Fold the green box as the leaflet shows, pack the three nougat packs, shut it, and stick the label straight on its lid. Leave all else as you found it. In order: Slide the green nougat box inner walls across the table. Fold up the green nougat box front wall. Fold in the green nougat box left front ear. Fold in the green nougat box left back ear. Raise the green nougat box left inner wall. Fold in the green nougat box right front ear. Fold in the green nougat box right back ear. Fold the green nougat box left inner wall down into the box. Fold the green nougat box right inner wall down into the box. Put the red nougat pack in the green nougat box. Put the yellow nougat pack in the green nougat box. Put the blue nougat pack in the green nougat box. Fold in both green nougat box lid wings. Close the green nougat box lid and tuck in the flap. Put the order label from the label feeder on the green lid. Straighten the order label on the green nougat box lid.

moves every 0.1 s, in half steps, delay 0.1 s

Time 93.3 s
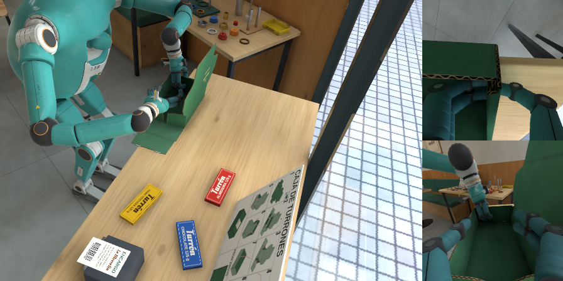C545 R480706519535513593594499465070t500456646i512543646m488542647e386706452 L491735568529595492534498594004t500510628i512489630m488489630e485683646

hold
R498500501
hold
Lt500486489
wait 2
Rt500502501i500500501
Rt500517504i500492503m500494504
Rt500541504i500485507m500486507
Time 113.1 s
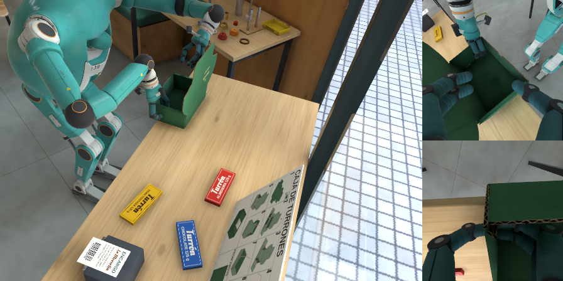C545 R474733512529595490533500594007t500489628i512513628m488512631e415689457 L493701562453571448452529583060t500539638i512461639m488462639e483681653

hold
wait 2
R498500501
hold
hold
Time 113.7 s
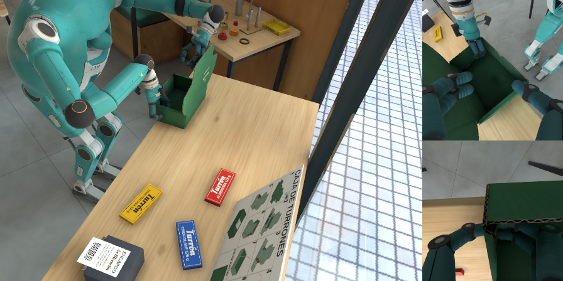C545 R474733512529595490533500594007t500488629i512513628m488512631e415689457 L492702562453571448452529583060t500539638i512461639m488462639e483682653

hold
Lt500495502i500502503m500501502
Lt500477508i500509509m500508509
Lt500457507i500516515m500516515
Lt500442498i500526513m500526514
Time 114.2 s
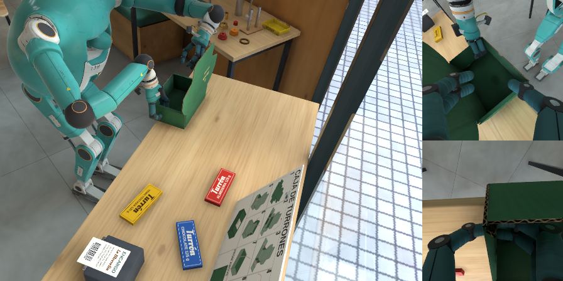C545 R474733512529595490533500594007t500488629i512513628m488512631e415689457 L492702562453571448452529583046t500528644i512464645m488464644e483682653

Lt500441485i500524508m500524508
Lt500460485
hold
Rt500511496m500482487 Lt500483489i500511499m500511498
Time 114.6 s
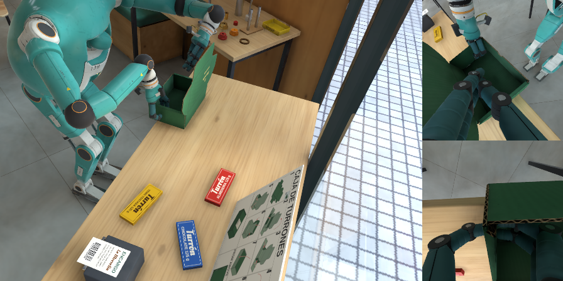C545 R474733512529595490533500594007t500488629i512513628m488512631e415689457 L492702562453571448452529583000t500480644i512477657m488477657e483682653

Lt500487491i500511499m500511499
Rt500508498i500492495m500484489 L496502485498488510500t500488491m500511499
Rt500507499i500493496m500486490 L492504465492472525500i500513498
Rt500506499i500494496 L491508451488462536500t500486489i500512499m500508499
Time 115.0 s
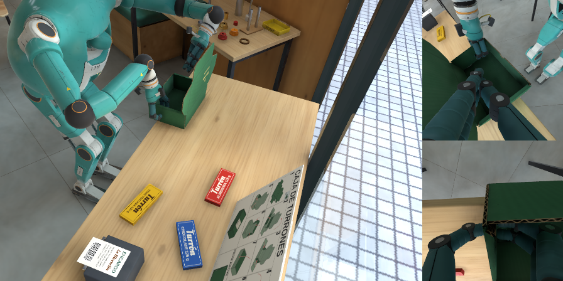C545 R474733512529595490533500594007t500488629i512513628m488511631e415689457 L492702560453568444445527579000t500480644i512477658m488477658e483682653

Rt500505499i500495497 L491508448487460538500t500485488m500509499
L489508448487458538500t500484487i500508499
Ri500496497m500487490 L489506448487458538500
L486508444486460537500t500484487
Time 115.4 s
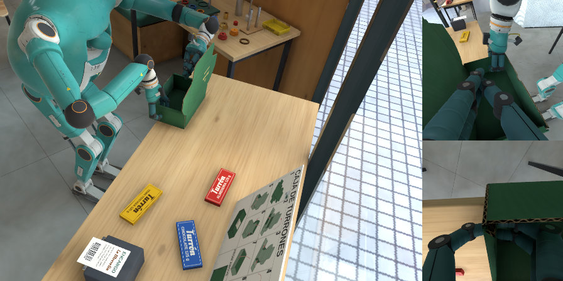C545 R474733512529595490533500594007t500488630i512513628m488511631e415689457 L489703548457550425418514556000t500481644i512478658m488477658e480691654

L484510436485464535500t500480483i500508499m500508499
Rt500504499 L480516424483476527500t500481484
L475522412481488515500t500482484i500508499m500508499e490548446
Ri500497498m500488491 L472526402482496509500t500485486i500510499m500508499e489546429
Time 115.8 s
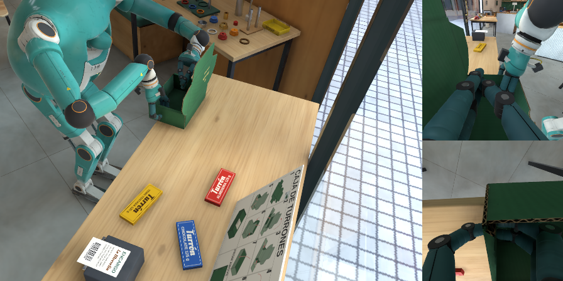C545 R474733512529595490533500594007t500488630i512513628m488511631e415689457 L485705532466532412407499536000t500480643i512477658m488477658e476701651

L472526402481500508500t500480482e485548417
L476532419484500505500t500484485i500507499m500507499e479544429
L485542446491498502500i500509499
L491544469t500484484
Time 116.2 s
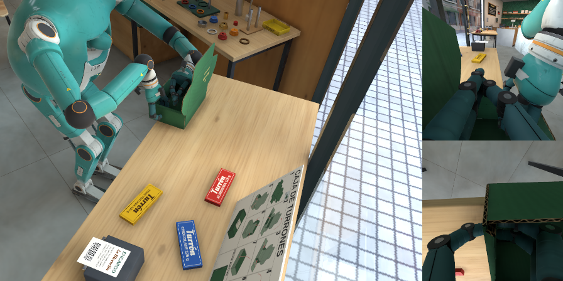C545 R474733512529595490533500594007t500487630i512512628m488511630e415689457 L480711513465518408407499536000t500482643i512478658m488478658e473711635

L494540487497500500500t500482483
R499502498 L496530495t500483484m500505500
R499504498 L500520500500500500500t500483484i500507499m500504500
L501524502m500505500
